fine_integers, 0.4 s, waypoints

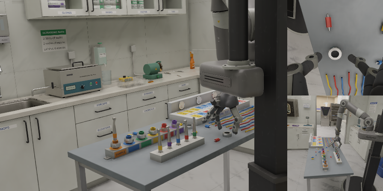R 466 -133 865, 0 0 -100, 97 25 0, 71, tips 0 -48 176, 30 125 157, 0 46 178, -30 124 157. Base. Camera -856 693 1338, 94 -30 -19, -31 -95 -6
46597,-13296,86473,19220,24830,-20,7133,0,-4838,17588,3034,12461,15703,0,4625,17798,-3034,12430,15705,0,0,0

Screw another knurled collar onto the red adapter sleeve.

46614,-13238,84467,19229,24820,-28,4110,0,-3362,17596,3034,12436,15726,0,3101,17805,-3034,12437,15697,8,0,-2
